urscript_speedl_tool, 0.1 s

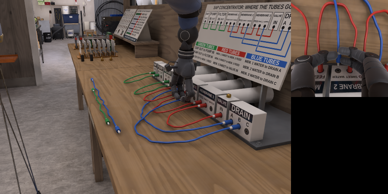R 147 351 998, -4 100 6, -33 -7 94, 3, tips 0 -16 159, 15 6 160, -15 13 161. Base. Camera 391, 0 32 95, 100 0 0

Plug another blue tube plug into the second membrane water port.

speedl(in_tool([-0.035, 0.000, -0.002, 0.00, 0.00, 0.00]), a=5)
rq_move(255)
set_thumb([0.000, 0.000, 0.000])
set_index([0.000, 0.000, 0.000])
set_middle([0.000, 0.000, 0.000])
set_base([0.000, 0.000, 0.00])
